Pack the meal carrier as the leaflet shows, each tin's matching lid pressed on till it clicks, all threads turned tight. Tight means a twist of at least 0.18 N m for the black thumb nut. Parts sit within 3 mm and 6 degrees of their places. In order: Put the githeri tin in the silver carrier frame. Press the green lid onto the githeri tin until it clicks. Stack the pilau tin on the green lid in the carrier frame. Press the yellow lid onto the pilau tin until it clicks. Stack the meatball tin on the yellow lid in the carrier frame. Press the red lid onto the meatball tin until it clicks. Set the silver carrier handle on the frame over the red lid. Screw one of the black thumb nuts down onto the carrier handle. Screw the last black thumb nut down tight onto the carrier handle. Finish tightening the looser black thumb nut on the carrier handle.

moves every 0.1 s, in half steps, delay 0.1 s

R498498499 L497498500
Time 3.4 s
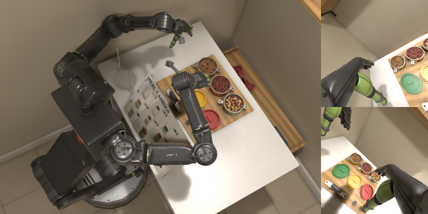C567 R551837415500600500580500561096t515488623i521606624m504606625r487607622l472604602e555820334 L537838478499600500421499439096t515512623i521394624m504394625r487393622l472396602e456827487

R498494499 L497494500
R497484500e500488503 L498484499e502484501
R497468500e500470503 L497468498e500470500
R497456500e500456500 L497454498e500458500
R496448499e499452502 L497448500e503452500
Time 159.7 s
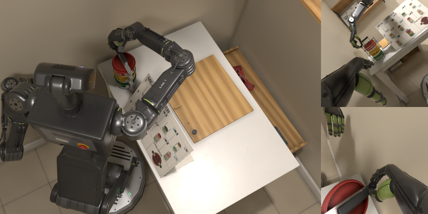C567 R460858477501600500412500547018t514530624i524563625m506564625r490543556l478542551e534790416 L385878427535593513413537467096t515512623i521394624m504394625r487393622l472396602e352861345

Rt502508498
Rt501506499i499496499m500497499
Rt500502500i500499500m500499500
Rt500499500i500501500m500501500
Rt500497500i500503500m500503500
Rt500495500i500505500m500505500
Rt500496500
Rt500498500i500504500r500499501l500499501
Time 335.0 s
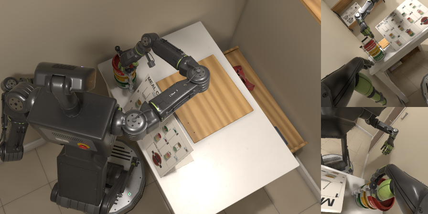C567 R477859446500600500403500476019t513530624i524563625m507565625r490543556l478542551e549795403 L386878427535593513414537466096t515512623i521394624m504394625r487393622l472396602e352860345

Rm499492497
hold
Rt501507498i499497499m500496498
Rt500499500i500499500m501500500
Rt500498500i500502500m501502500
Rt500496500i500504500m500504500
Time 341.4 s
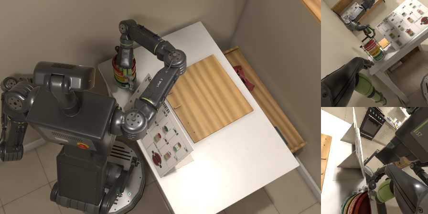C567 R476859447500600500487500401030t515524624i524570625m506570626r490540566l478539559e527797421 L385878427535593513414537467096t515512623i521394624m504394625r487393622l472396602e352860345

hold
hold
Rt500504500i500496500m500494499
R501496498
Ri500495500m500494500
Rt500503500i500495500m500495500
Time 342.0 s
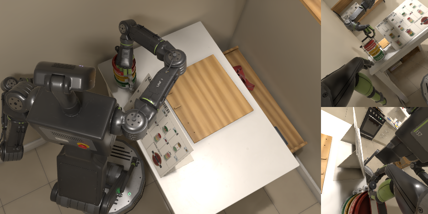C567 R476859447500600500487500401024t515527624i524567625m506566625r490540566l478539559e527797421 L385878427535593513414537466096t515512623i521394624m504394625r487393622l472396602e352860345

Ri500495500m500501500
Rt500501500i500499500m500498499
Rt501507498i499498499m500496498r500500499l500500499
Rt501509498i499497498m500494498r500500497l501500497
hold
Rt501509498i500495499m500494498r500500497
Rt501508498r500500497l501500498
Rl500500498
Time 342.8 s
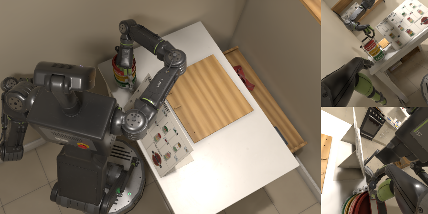C567 R476859447500600500487500401020t515529624i524564625m507564625r490540563l479539556e527797421 L385878427535593513414537466096t515512623i521394624m504394625r487393622l472396602e352860345

R502498497501522498500r500500497l500500498
R502498497501564498500r500500497l500500498e539502476
R504498498500594500500 Le499502502
R504498498499604502500t502509498m499494498r500501498l500501498e573498446
R502498497499604502500t503511497i499495498m499493497r500501498
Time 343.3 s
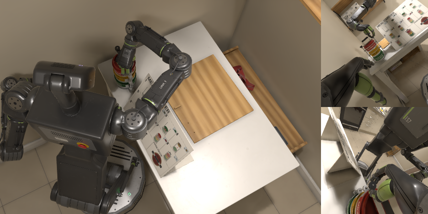C567 R477859447501600500449501414019t514529624i524563625m507564625r490540559l479539553e534798416 L385878428535593513414537467096t515512623i521394624m504394625r487393622l472396602e352860345

R502498497500604500500t504512497i498494498m499492497
R501498498502582501500t504513497r499501499l500501499
R501498498502542501500
Rt505512497r499501499l500501499e510490490
Rt505511497r500501499 Le501494498
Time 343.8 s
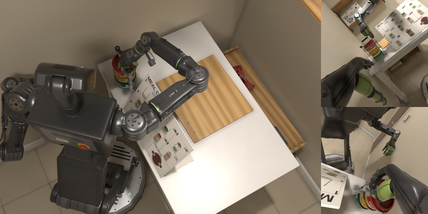C567 R477859446500600500404500472018t513530624i523563625m506564625r490542557l478541552e548797403 L385878427535593513413537467096t515512623i521394624m504394625r487393622l472396602e352861345

Rt505512496r500502499
hold
R501498498t502506499i500497499m500496499r499500500
Rt499500500i500499500m500501500r500499500
Rt500498500i500502500m500502500
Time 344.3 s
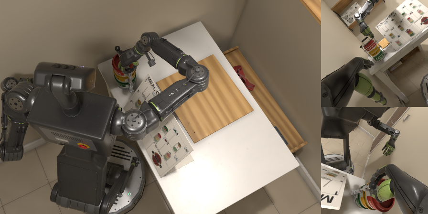C567 R477859447500600500404500472020t514529624i524564625m506564626r489543556l478542551e548796403 L385878427535593513414537466096t515512623i521394624m504394625r487393622l472396602e352860345

Rt500496500i500504500m500504500
Rt500496500i500505500m500504500
Rt500497500
Rt501498500m500502500r500499504l500499503
hold
R500498497500478500500i500501500r500498507l501498506
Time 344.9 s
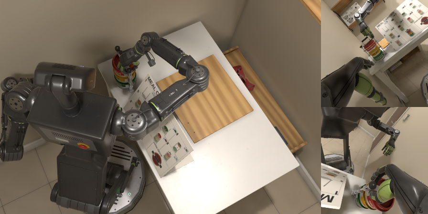C567 R477859447500600500404500472029t513525624i524569625m506569626r490542557l478541551e548796403 L385878427535593513413537467096t515512623i521394624m504394625r487393622l472396602e352860345

R500498497500436500500r500499505
R500498500500406500500t501499501r500500504l500500503
R499500502500396500500r500500502l500500502e426504566
R497500500500396500500r500500502l500500502 Le500500500
R498498499501396498500r500500502e426492553
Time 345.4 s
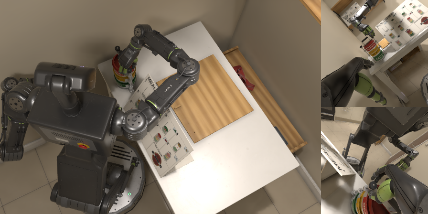C567 R477859447500600500436500423031t515524624i524570625m506570626r490541564l478540558e538798414 L385878427535593513413537466096t515512623i521394624m504394625r487393622l472396602e352860345

R501500496500418497500 Le499508502
R500494497501460498500
hold
hold
R503498500500500500500
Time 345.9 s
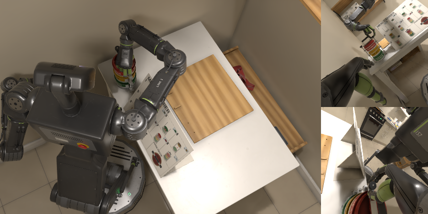C567 R476859447500600500487500401031t515523625i524570625m506570626r490540566l478539559e527797421 L385878427535593513414537466096t515512623i521394624m504394625r487393622l472396602e352860345

hold
hold
Rt500506500i500495500m500494500
R501500496
Rt500506500i500495500m500494500
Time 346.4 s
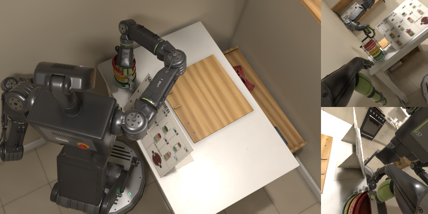C567 R477859447500600500487500401026t515526625i524568625m506567626r490540566l478539559e527797421 L385878428535593513414537466096t515512623i521394624m504394625r487393622l472396602e352860345

Rt500505500i500495500m500495500
Rt500504499i500499500m500498499
Rt501509497i499497499m500496498r500500498l501500499
Rt501515495i499495498m500494497r500500497l501500497
Rm500493497
Rt501515496i499494498m500492497r500500497
Rr500500497l501500498
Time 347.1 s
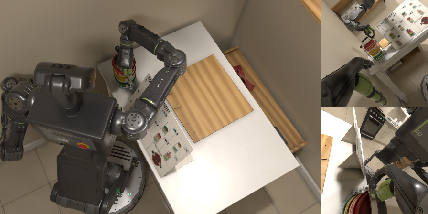C567 R477859447500600500487500401019t516530624i524563625m506564625r490540563l479539557e527798421 L385878428535593513414537466096t515512623i521394624m504394625r487393622l472396602e352860345

Rl501501498
Rr500500497l500501498
R501496498500522500500
R501498498500562500500r500501497l500500498e540498475
R502498497500592500500
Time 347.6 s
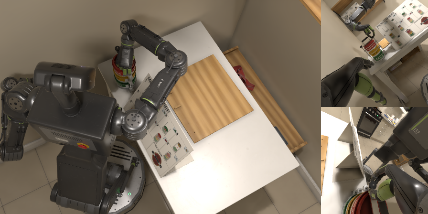C567 R476859447501600500475500403018t515530624i524563625m506563625r490540559l479540554e528798421 L385878428535593513414537466096t515512623i521394624m504394625r487393622l472396602e352860345

R502496497500602500500r500501498l500501498
R502498497500602503500e573496439
R501498498502602501500
R501496498500580500500r499501499l500501499
R501496498499540502500
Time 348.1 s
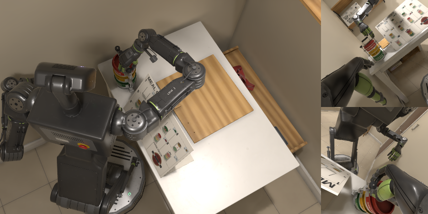C567 R477859446501600500408501461018t513530624i524563625m506564626r490541557l478541552e545797407 L385878427535593513413537467096t515512623i521394624m504394625r487393622l472396602e352861345

hold
hold
Rt505514496m499491496r500501499
Rt502507498i500497499m500495498r500501500
Rt499500500i500499500m501500500r500499500
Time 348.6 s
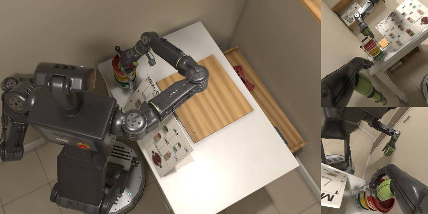C567 R477859446500600499404500470018t514530624i524563625m506564626r490543556l478542551e548797403 L385878427535593513413537467096t515512623i521394624m504394625r487393622l472396602e352861345

Rt499498500i500502500m500502500r500499500
Rt500496500i500504500m500504500
Rt501494500i500506500m499505500r500499502l500499501
Ri500506500m500504500r500499504l501498505
Rt502497500i500503500l500499503
Rm500500499r500499506l501498505
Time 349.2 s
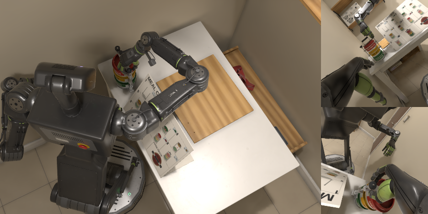C567 R477859447500600500404500471030t513524624i524569625m506570626r490541558l478541552e548797403 L385878427535593513413537467096t515512623i521394624m504394625r487393622l472396602e352861345

R500500497501478498500t501500500l500499504
R500500497503436500500r500500504e460506543
R498498499502408501500r500500502
R497498500500400500500r500500502l501500501e433498560
R498500499498398499500l501500501
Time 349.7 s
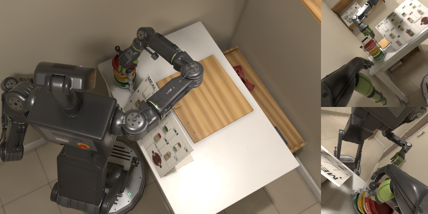C567 R477859446500600501423500436032t515523624i524570625m506570625r490540564l478539558e542798410 L386878427535593513413537467096t515512623i521394624m504394625r487393622l472396602e352860345

R498498499501396498500e426494553
R500498497501420498500
R500498497500462500500
R502500497500490500500
hold
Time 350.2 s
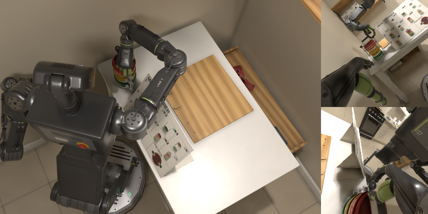C567 R476859447500600500486500401032t515523624i524570625m506570625r490540566l479539559e527797421 L385878428535593513414537467096t515512623i521394624m504394625r487393622l472396602e353859345

hold
hold
Rt500506500i500495500m500495500
R501498498t500512500i500489500m500489500
Rt500512500i500489500m500489500
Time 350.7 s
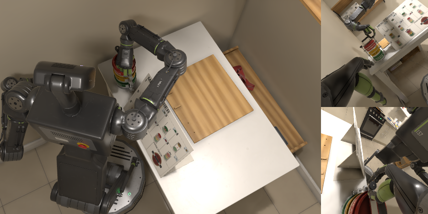C567 R477859447500600500487500401027t515526624i524568625m506568625r490540566l479539559e527797421 L385878427535593513414537466096t515512623i521394624m504394625r487393622l472396602e352860345

Rt501502499i499501500m500501500
R501498498t502515494i498497498m500496496r500501498l500500499
Rt503529487i497491495m500489493r500500497l500500497
Rt504534484i498485494m499485492
Rt503531485r500500497
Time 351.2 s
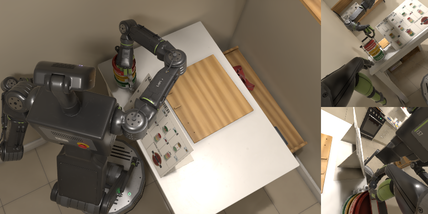C567 R477859447500600500487500401017t516532623i523564624m506564624r490540564l479539557e527797421 L385878428535593513414537466096t515512623i521394624m504394625r487393622l472396602e352860345

Rt503532485i498483494m499483493r500500497l501501498
Rl501501498
Rr500500497l501501498
Rt503533485l500500498
hold
Rr500501498l500500498
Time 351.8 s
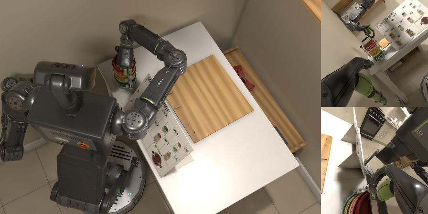C567 R477859447500600500487500401016t515532623i524563624m505563624r490540559l479540554e527797421 L385878427535593513414537466096t515512623i521394624m504394625r487393622l472396602e352859345

hold
R501496496500504500500
R502496497500528500500r500501499l500501499
R502496497500554500500
R502496497500568500500e545498471
R502496497500566500500t504533485r499501499l500501499
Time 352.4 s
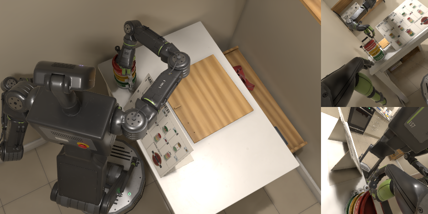C567 R477859447500600500461500408016t514532623i524563624m505563624r490542557l478541551e531798419 L385878428535593513414537466096t515512623i521394624m504394625r487393622l472396602e353859345

R501494498500542500500
hold
hold
hold
R500496497500534500500
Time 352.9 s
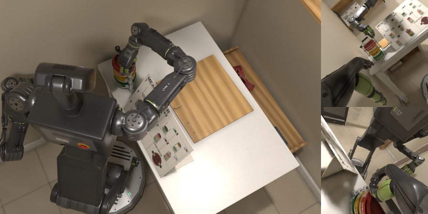C567 R477859447500600500440500420016t512532623i524562624m505564625r490542556l478542551e537798415 L385878427535593513413537467096t515512623i521394624m504394625r487393622l472396602e352861345

R501496498500562500500
R501496498502548501500e534494470
Rt507532486m500483492r500501500
hold
hold
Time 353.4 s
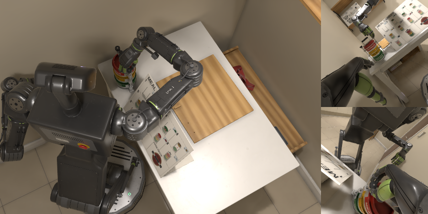C567 R477859447500600500418500442016t512532623i524562624m505564625r490543556l478542551e543798409 L386878427535593513414537466096t515512623i521394624m504394625r487393622l472396602e352860345

R501496498500534500500
R501496498500562500500
R501494498500546500500
hold
R500496500
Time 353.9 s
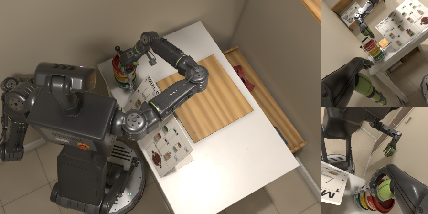C567 R477859446500600500405500469016t513532623i524563624m505564625r490543556l478542551e548798404 L386878427535593513413537466096t515512623i521394624m504394625r487393622l472396602e352860345

hold
Rt505525490i498488496m500487494
Rt502509498i499496499m500495499
Rt500499500i500501500m500501500
Rt500497500i500503500m500503500
Rt500496500i500505500m500505500
Rt501493500i500506500m501506500r500498503l500498503
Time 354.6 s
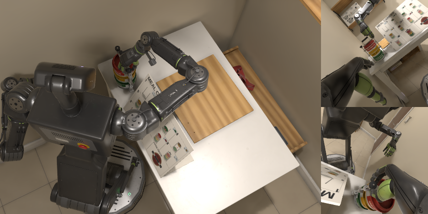C567 R477859447500600500405500468021t513530624i524565625m505566625r490543556l478542551e548798404 L385878427535593513413537467096t515512623i521394624m504394625r487393622l472396602e352860345

Ri499506500m501503500r500499503l500499504
Rt501496501i500501501r500498506l500499504
Rm501499500l501499502
Rt501500500l501498504
Rr500500502
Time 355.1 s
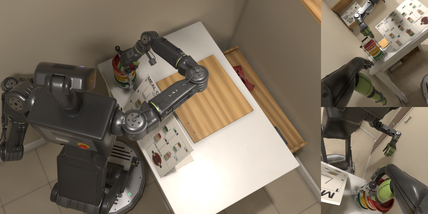C567 R477859447500600500405500469032t514523624i524570626m506570625r490541562l478541555e548797404 L385878427535593513413537467096t515512623i521394624m504394625r487393622l472396602e352860345

Rr500500502l501499503
R500498497500494500500r500500502
R500498497500460500500r500500502l500500502e477498525
R498498499500422500500
R497498500500402500500e433502563
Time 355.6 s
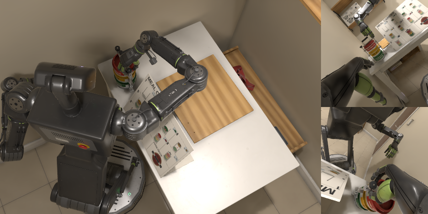C567 R477859446500600500410500457031t515524624i524569626m506570625r490541565l479539559e546797406 L386878427535593513413537467096t515512623i521394624m504394625r487393622l472396602e352860345

R497500500500398500500
R498498499500398500500e427498554
R498498496500404500500
R500498497501440498500
R502500497501478498500
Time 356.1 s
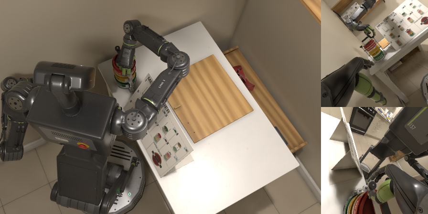C567 R477859447499600500478500402031t515523624i524569626m506570625r490541566l478539560e529798420 L385878428535593513413537467096t515512623i521394624m504394625r487393622l472396602e352859345

hold
hold
R501498498
hold
Rt500511500i499488499m500488500
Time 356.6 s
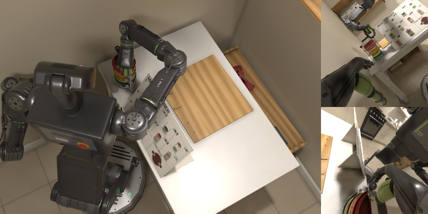C567 R477859447500600500487500401031t515523624i524569626m506570625r490541566l478539560e527798421 L385878427535593513414537466096t515512623i521394624m504394625r487393622l472396602e352860345

hold
Rt500511501i500494500
Rt501505499i499497499m500497498
Rt502520493i498491497m499491495r500500498l501501498
Rt504532485i497484493m499484491r500500497
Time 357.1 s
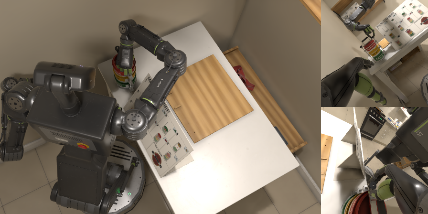C567 R477859447500600500487500401019t515529625i524563626m507563626r490541566l478539560e527798421 L385878427535593513414537467096t515512623i521394624m504394625r487393622l472396602e352860345

Rt504533485i497483493l501501497
Rt504533484i497482492m499483491r500500497l501500497
Ri497482493r500500497
Rl500500498
Rt504533485r500500497l500500498
Rl500500498
Rr500501497l500501498
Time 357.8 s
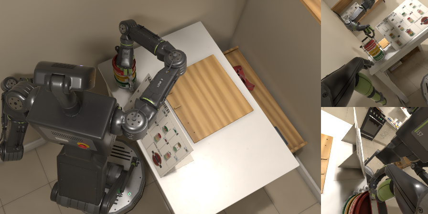C567 R477859447500600500487500401016t515531624i523562625m505562625r490541560l479540554e527798421 L385878428535593513413537466096t515512623i521394624m504394625r487393622l472396602e352860345

R501496498l500501498
Rr500501498l500501498
R501496498500516500500e507494497
R501496498500544500500
R501496498500564500500t504533485r500501499l500501499
R501496498500570500500
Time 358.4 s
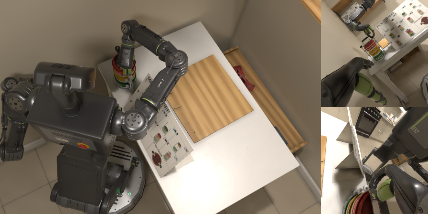C567 R477859447501600500473500404016t514531624i523562625m505562625r490542557l478541552e530798420 L385878427535593513414537466096t515512623i521394624m504394625r487393622l472396602e352860345

R501496498500556500500e536500474
R500496500502526501500 Le500498500
Re504496498
hold
R498496499500500500500
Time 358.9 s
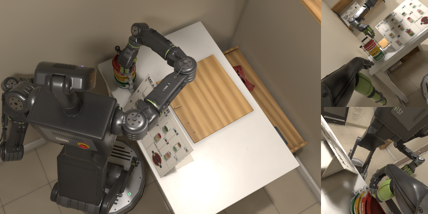C567 R477859447500600500440500420016t512531623i523561625m505563625r490542556l478542551e537799415 L386878427535593513414537466096t515512623i521394624m504394625r487393622l472396602e352860345

hold
R500496500500518500500
R500496500502550501500
R500496500502554501500e538494468
R500496500502530501500
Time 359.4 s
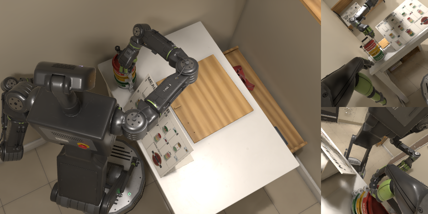C567 R477859447500600500427500432016t513531623i523562625m505563625r490542556l478542551e540799412 L385878427535593513413537467096t515512623i521394624m504394625r487393622l472396602e352860345

hold
hold
hold
R500496500500532500500
R500496500500560500500
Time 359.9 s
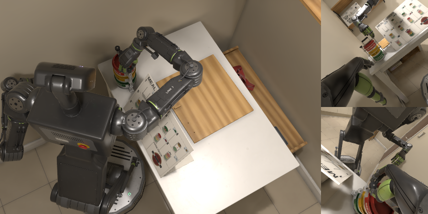C567 R477859447500600500419500442016t513531623i523562625m505563625r490542556l478542551e543798409 L385878427535593513413537467096t515512623i521394624m504394625r487393622l472396602e352860345

R500496500500546500500
Rt507533485i497482493r499501500
hold
hold
Rt503518494i499490497m501491497
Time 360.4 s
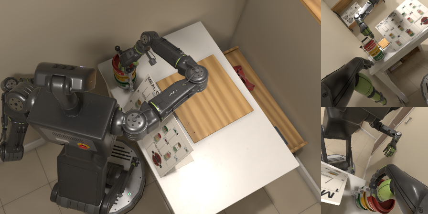C567 R477859447500600499405500467016t513531623i523562625m505563625r490543556l478542551e548798404 L386878427535593513413537467096t515512623i521394624m504394625r487393622l472396602e352860345

Rt499500500i500499500m500500501r501499500
Rt499498500i500502500m500502500
Rt499496500i500504500m499504500
Rt500494500i500506500m500507499r500499502l500499501
R501498498t501494500i500507499l501497503
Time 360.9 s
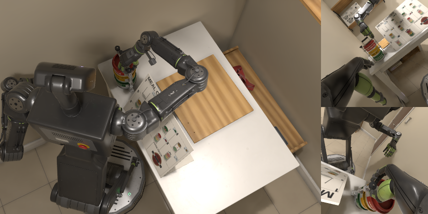C567 R477859447500600500405500467022t513528624i523565626m505565625r490542556l478542551e548798404 L385878427535593513413537467096t515512623i521394624m504394625r487393622l472396602e352860345

Rt501497501i500504500m501502500r500499506l500499504
Rt501499500l501499503
Rm501499500l500501504
Rr500500502l501499505
Rt501500500r499500502
